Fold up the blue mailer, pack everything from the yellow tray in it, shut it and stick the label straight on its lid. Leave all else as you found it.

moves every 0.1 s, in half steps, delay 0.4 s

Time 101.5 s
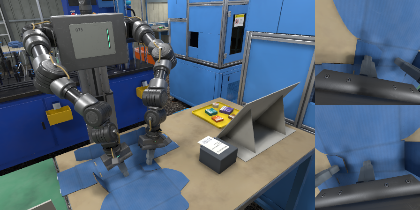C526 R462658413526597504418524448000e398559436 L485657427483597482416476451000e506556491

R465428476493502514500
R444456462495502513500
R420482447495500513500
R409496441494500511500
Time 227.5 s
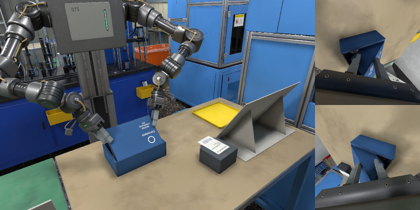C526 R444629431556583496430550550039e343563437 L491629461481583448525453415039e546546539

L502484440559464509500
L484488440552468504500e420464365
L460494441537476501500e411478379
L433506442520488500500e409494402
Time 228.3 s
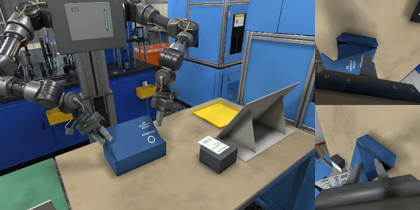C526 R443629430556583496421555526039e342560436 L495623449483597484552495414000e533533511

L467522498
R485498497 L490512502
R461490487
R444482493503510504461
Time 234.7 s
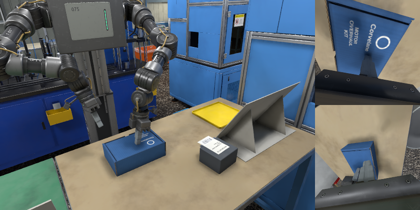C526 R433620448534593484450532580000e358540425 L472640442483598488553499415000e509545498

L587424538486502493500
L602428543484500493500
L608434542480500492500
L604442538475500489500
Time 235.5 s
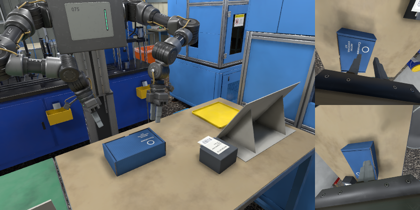C526 R433620447534593484450532580000e358540425 L496615451490596473552482416035e536531513

L571504520451500471500
L560508517454498473500e512568624
L554510516454498473500e495586617
L555508518455496470500e480592606
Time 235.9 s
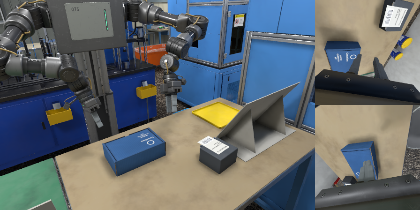C526 R433620448534593484450532580000e358540425 L514609456503586449546453425035e550529534

L556508517455496468500e466592586
L563508518451494467500e453596569
L569510521445492462500e446594545
L568516523447490460500
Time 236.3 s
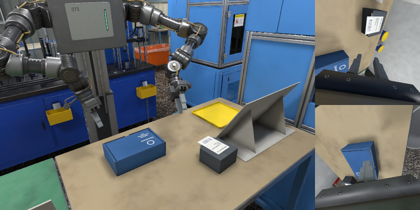C526 R433620448534593484450532580000e358540425 L526611460517564425535425444035e554540558

L559526521452490463500
L541548510466492474500
L522572496481496485500
L506566491
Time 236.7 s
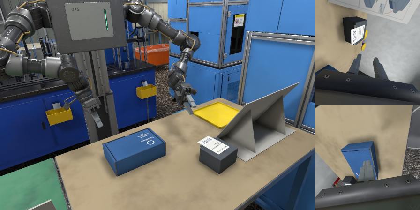C526 R433620448534593484450532580000e358540425 L539612463532531410517405473035e547557572

L499536494
hold
L498502498
hold
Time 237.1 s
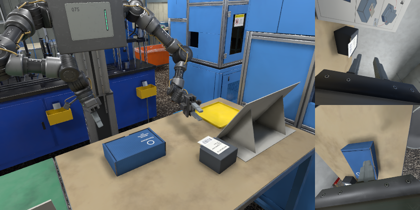C526 R433620448534593484450532580000e358540425 L547622465538507408503400493035e535572570

L500508498
L502532491
L503556485
L504566481
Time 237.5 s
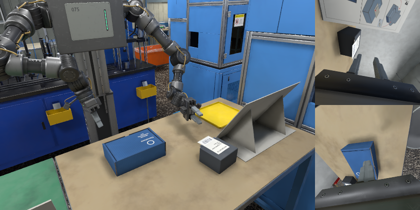C526 R433620448534593484450532580000e358540425 L547625464539507408503400494035e531576568

L509558476
L514542467
L516526458
L521512451
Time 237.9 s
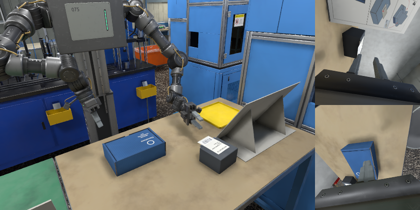C526 R433620448534593484450532580000e358540425 L547632462538507408503400494035e527579565

L521504451
L516500460
L511500475
hold
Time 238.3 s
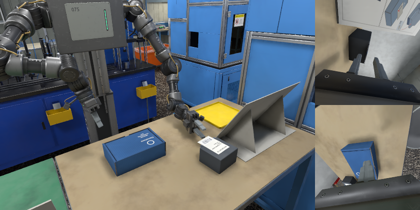C526 R433620448534593484450532580000e358540425 L550640455538506408503400494035e517585556

L502498498
hold
L500500500500500500465
hold
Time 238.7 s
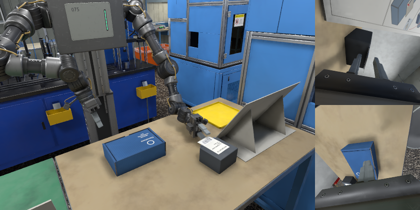C526 R433620447534593484450532580000e358540425 L553640448538507408503400494035e511586546

hold
hold
hold
hold
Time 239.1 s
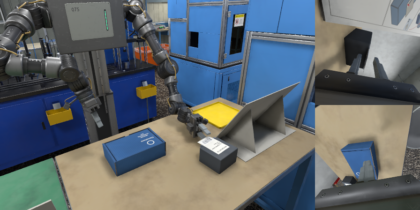C526 R433620448534593484450532580000e358540425 L553640448538507408503400494035e511586546

L500500500
L500492500
L500482500
L500464502e552474526
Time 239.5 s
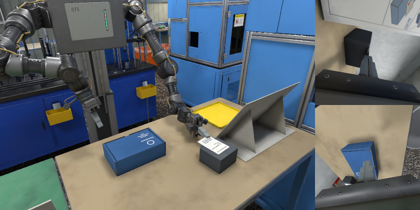C526 R433620448534593484450532580000e358540425 L553640448538507408503400494000e511586546

L499450506
L496432511
L494426511
L495450507
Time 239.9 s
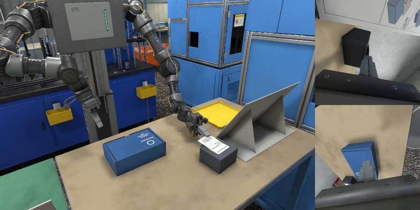C526 R433620447534593484450532580000e358540425 L553638448539507408503400494000e514585548

L498480502
hold
hold
hold
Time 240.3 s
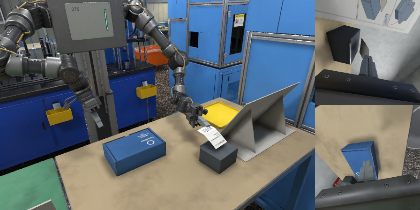C526 R433620448534593484450532580000e358540425 L552625450539507408503400493000e528577556

hold
hold
L500498502
hold
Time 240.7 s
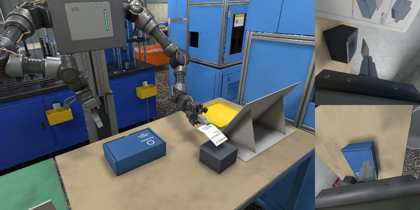C526 R433620447534593484450532580000e358540425 L552624450538507408503400494000e530575557

hold
hold
R510500490500492502500 L453496511500502500500
R518502480501482504500 L407492523498504498500
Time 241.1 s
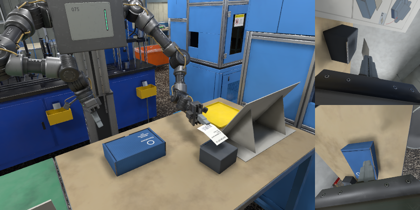C526 R433620448534593484450532580000e358540425 L552624450538507408503400494000e530575557

R523502473501478504500 L378490531e486518521
R521504473501478504500 L377488529498504498500
R523504473501478504500 L377490527498504498500
R525504473501476504500 L379492526496504499500
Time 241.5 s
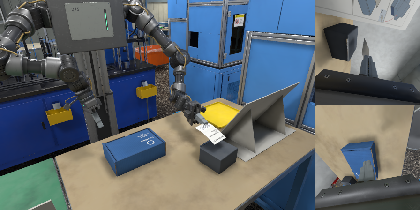C526 R434620446534593486447532579000e359540425 L547623451538507408503400494000e530575558

R523502473501476504500 L380494522496504499500
R523502473500478502500 L379496516496506499500e439542510
R524502475500478502500 L378498510496506499500e425546515
R524502475500478502500 L379502508e417548514
